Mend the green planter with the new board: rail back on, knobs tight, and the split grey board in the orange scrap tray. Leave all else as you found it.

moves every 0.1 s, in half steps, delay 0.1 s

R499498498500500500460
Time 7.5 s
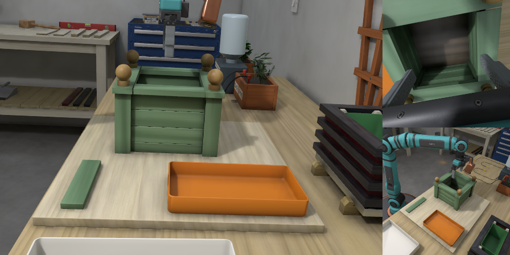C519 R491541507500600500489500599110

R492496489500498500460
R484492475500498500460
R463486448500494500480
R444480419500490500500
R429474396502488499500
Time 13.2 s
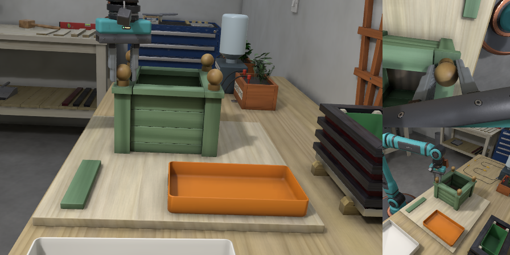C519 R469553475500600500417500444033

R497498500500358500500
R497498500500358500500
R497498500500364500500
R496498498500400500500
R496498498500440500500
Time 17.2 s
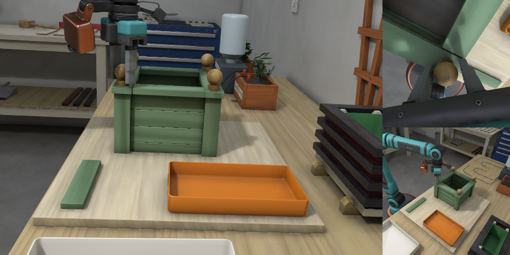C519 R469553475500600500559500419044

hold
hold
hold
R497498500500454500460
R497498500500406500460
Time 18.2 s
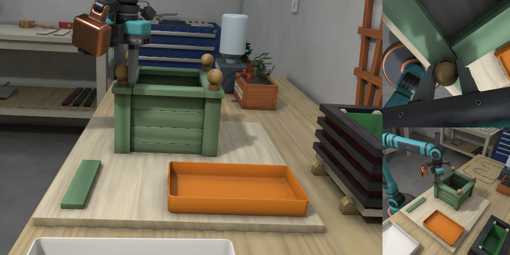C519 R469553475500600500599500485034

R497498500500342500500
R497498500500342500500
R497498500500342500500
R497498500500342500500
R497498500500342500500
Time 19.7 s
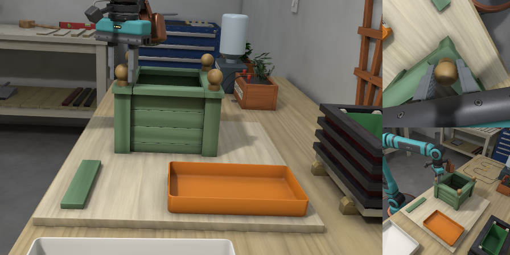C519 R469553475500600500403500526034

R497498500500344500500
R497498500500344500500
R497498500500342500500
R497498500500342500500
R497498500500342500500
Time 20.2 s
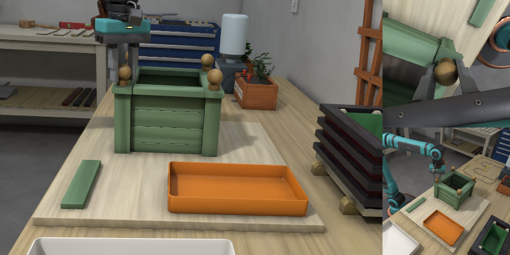C519 R469553475500600500437500423034

R497498500500350500500
R497498500500388500500
hold
hold
R497498500500490500500
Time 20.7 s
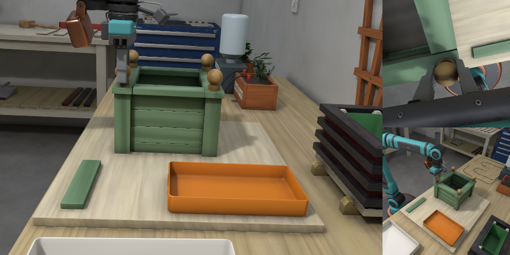C519 R469552475500600500510500400034

hold
hold
hold
R497498500500546500510
R497498500500592500500
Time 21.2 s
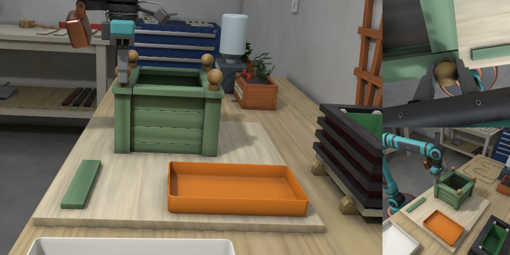C519 R469552475500600500512500401034

R497498500500632500500
R497498500500648500500
R499498498500654500500
R499498498500658500500
R499498498502658499500
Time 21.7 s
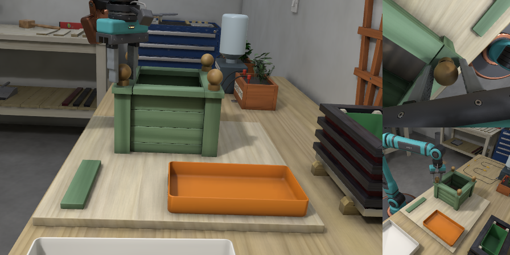C519 R469552475500600500432500426044

R497498500502658499500
R497498500502658499500
R497498500500658500500
R497498500500658500500
R497498500500656500500
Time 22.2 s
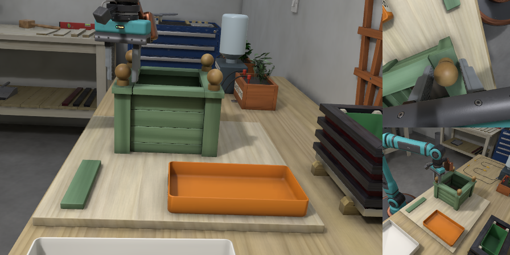C519 R469553475500600500402500522044

R497496500499656498500
R499496498499656498500
R500498500499658498500
R500498500500658500500
R497498500500658500500
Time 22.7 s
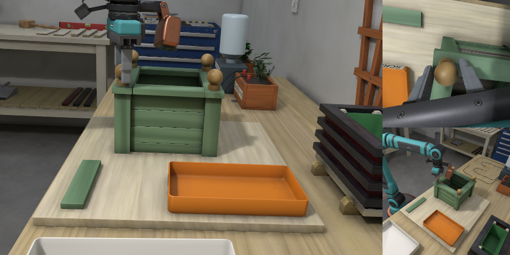C519 R469552475500600500480500598044

R497498500500658500500
R497498500500658500500
R497498500500658500500
R497498500500656500500
R497498500500656500500
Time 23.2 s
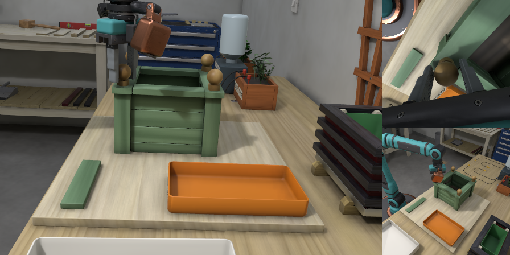C519 R469552475500600500575500566044

R499498498500656500500
R499498498498658501500
R499498498498658501500
R498498501500658500500
R498498501500658500500
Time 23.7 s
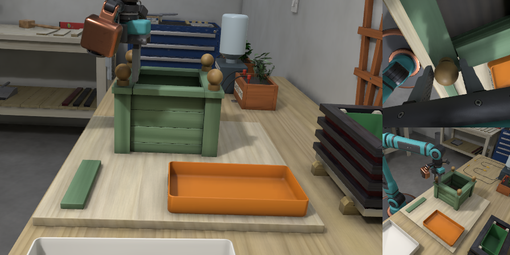C519 R469552475500600500595500469044

R497498500500650500500
R497498500500610500500
R499498498500566500500
hold
hold
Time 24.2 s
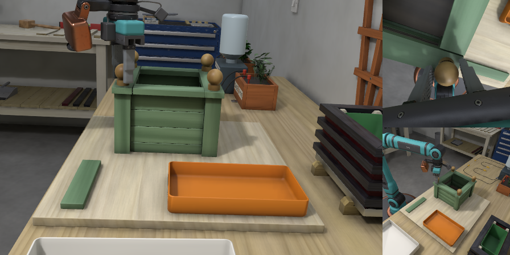C519 R469552475500600500555500416044

hold
hold
R497498500500454500460
R497498500500406500460
R497498500500368500460
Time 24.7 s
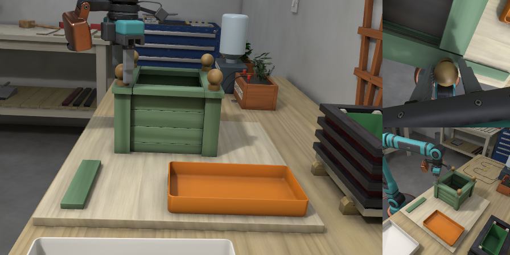C519 R469552475500600500566500425034

R497498500500350500500
R497498500500346500500
R497498500500342500500
R497498500500342500500
R497498500500342500500
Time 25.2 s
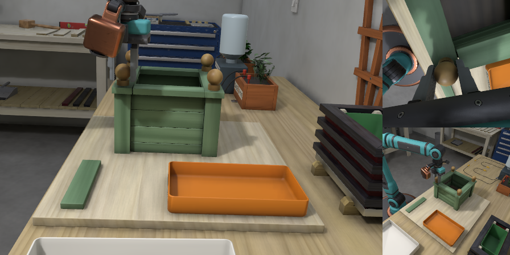C519 R469552475500600500600500506033

R497498500500342500500
R497498500500344500500
R497498500500344500500
R497498500500342500500
R497498500500342500500
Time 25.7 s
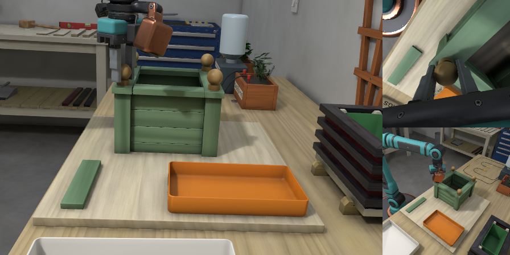C519 R469552475500600500545500589033

R497498500500342500500
R497498500500342500500
R497498500500342500500
R497498500500342500500
R497498500500342500500
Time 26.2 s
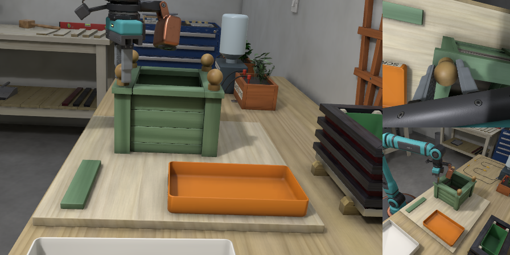C519 R469552475500600500445500584033

R497498500500342500500
R497498500500342500500
R497498500500344500500
R497498500500344500500
R497498500500344500500
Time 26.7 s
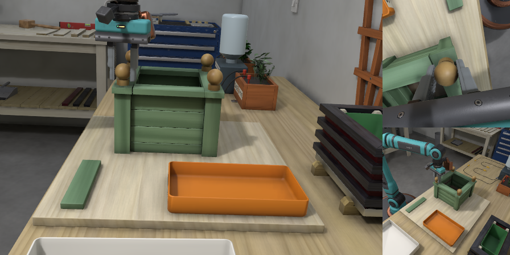C519 R469552475500600500401500485033

R497498500500342500500
R497498500500342500500
R497498500500342500500
R497498500500342500500
R497498500500350500500
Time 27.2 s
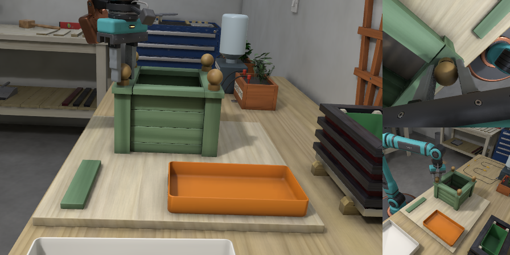C519 R469552475500600500454500411033

R497498500500388500500
hold
hold
hold
hold
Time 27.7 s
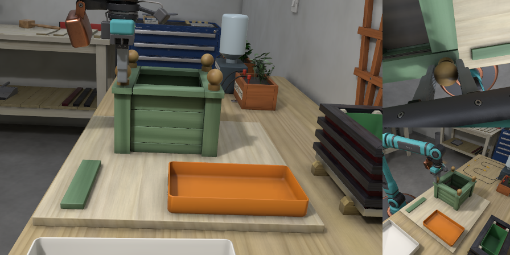C519 R469552475500600500511500401033

hold
R497498500500546500511
R497498500500592500500
R497498500500632500500
R499498498500648500500
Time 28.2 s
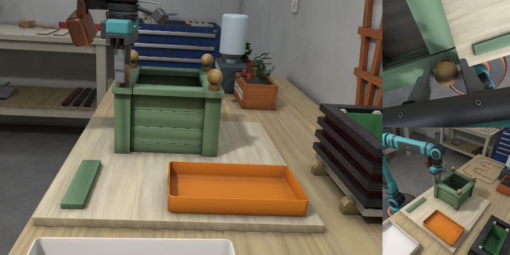C519 R469552475500600500477500403044

R499498498502654499500
R499498498502656499500
R497498500502658499500
R497498500500658500500
R497498500500658500500
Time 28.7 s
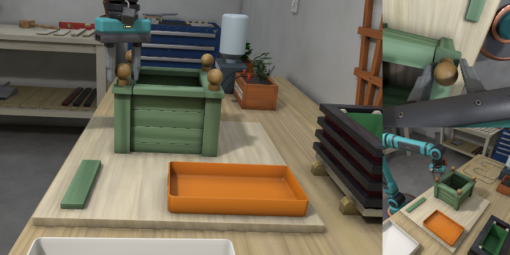C519 R469552475500600500408500460044

R498498501500656500500
R497498500500656500500
R497498500500656500500
R499498498500658500500
R499498498499658498500
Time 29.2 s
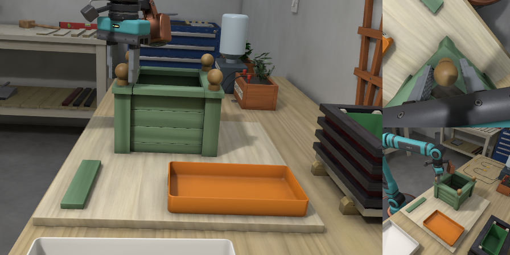C519 R469552475499600500419499559044

R499498498499658498500
R497498500499658498500
R497498500500658500500
R498498501500658500500
R498498501500658500500
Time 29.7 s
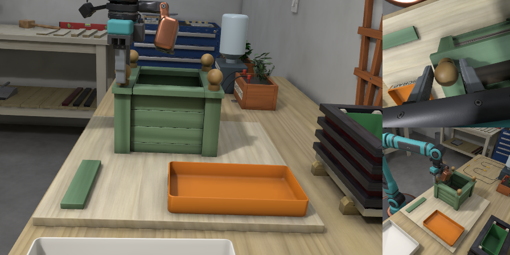C519 R469552475500600500521500598044

R498498501500656500500
R497498500500656500500
R499498498500656500500
R499498498498658501500
R499498498498658501500
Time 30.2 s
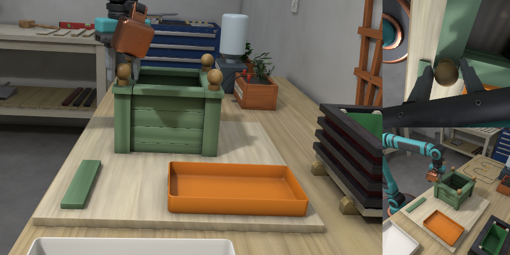C519 R469552475500600501595500531044

R497498500498658501500
R497496500500658500500
R497496500500658500500
R499498498500650500500
R499498498500610500500
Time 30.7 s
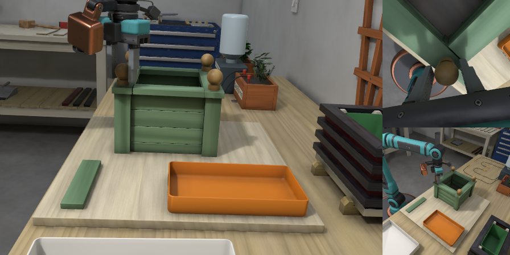C519 R469552475500600500575500433044

R499498498500566500500
R497498500
hold
hold
hold
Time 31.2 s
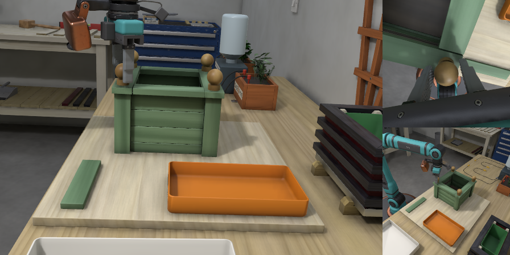C519 R469552475500600500552500415044

hold
R499498498500452500460
R499498498500406500460
R498498501500368500465
R498498501500352500500
R498498501500346500500
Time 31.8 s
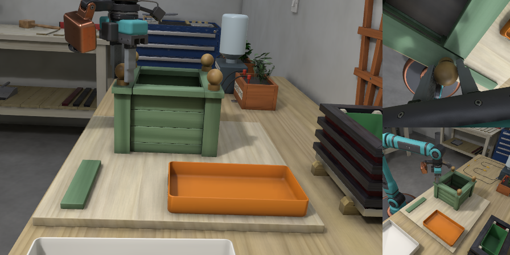C519 R469552475500600500579500439034

R498498501500342500500
R497498500500342500500
R497498500500342500500
R497498500500342500500
R497498500500342500500
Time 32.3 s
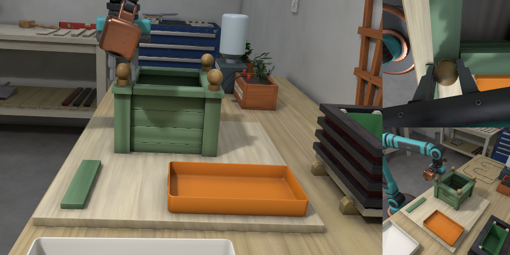C519 R469552475500600500593500537034

R497498500500342500500
R497498500500344500500
R497498500500344500500
R497498500500344500500
R497498500500342500500
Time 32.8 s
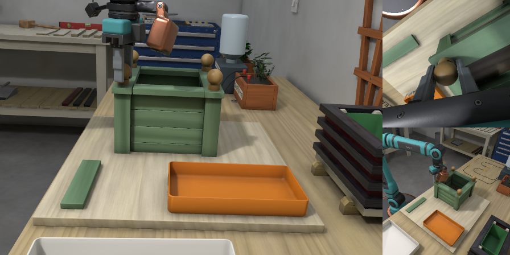C519 R469552475500600500515500599034

R497498500500342500500
R497498500500342500500
R497498500500342500500
R497498500500342500500
R497498500500342500500
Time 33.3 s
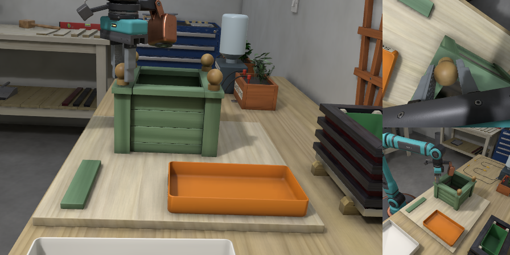C519 R469552475500600500422500563034

R497498500500342500500
R499498498500342500500
R499498498500342500500
R499498498500344500500
R499498498500344500500
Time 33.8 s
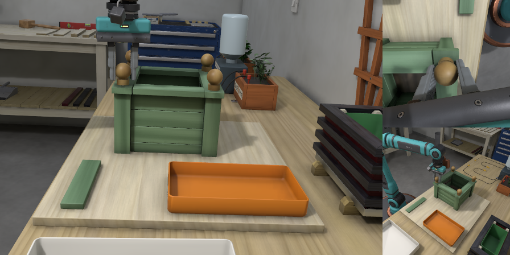C519 R469552475500600500407500464034

R499498498500342500500
R499498498500342500500
R499498498500350500500
R499498498500388500500
hold
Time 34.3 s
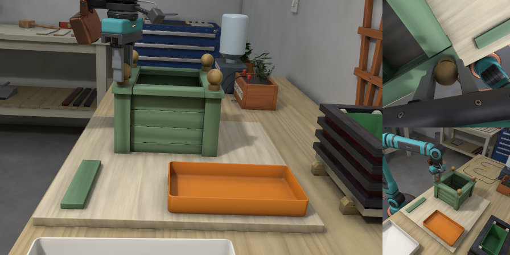C519 R469552475500600500492500400034

hold
hold
hold
hold
R499498498500546500510
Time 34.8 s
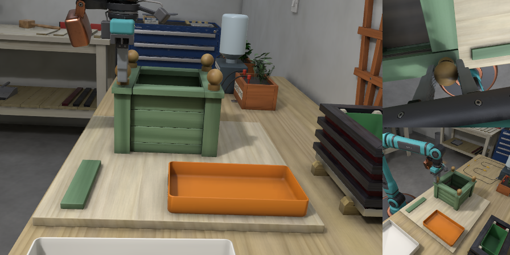C519 R469552475500600500512500401034

R499498498500594500500
R497498500500632500500
R497498500500650500500
R497498500500654500500
R497498500500656500500
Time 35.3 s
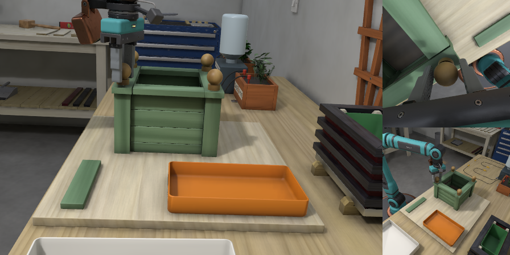C519 R469552475500600500458500409044

R497498500500656500500
R497498500500658500500
R499498498500658500500
R499498498500658500500
R499498498499658498500
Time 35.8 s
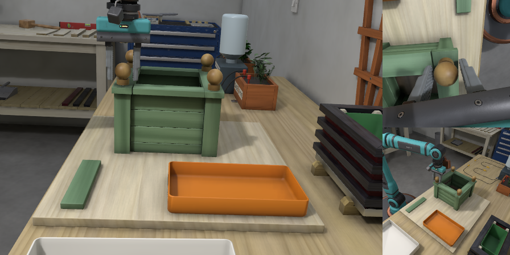C519 R469552475499600500400499501044

R497498500499658498500
R497498500499658498500
R498498501500656500500
R498498501500656500500
R498498501500656500500
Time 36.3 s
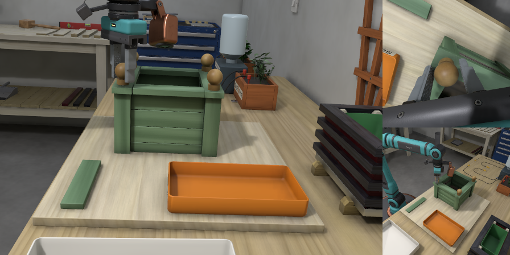C519 R469552475499600500451500587044

R497498500499658498500
R497496500499658498500
R499496498499658498500
R499498498500658500500
R499498498500658500500
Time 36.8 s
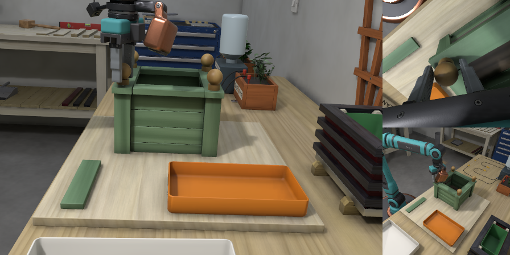C519 R469552475500600500550500586044

R497498500500658500500
R497498500500656500500
R497498500500656500500
R497498500500656500500
R497498500501658502500
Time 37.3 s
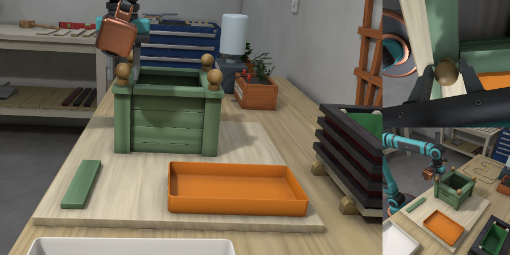C519 R469552475500600500600500500044

R497498500501658502500
R499498498501650502500
R500498500500612500500
hold
hold
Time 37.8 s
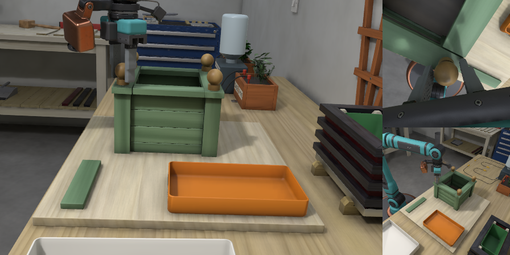C519 R469552475500600500559500419044

hold
hold
hold
R497498500500454500460
R497498500500408500460
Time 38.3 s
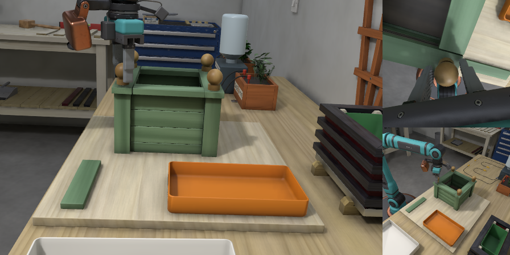C519 R469552475500600500553500415044

R497498500500370500460
R497498500500354500500
R497496500500348500500
R497496500500344500500
R499496498500344500500
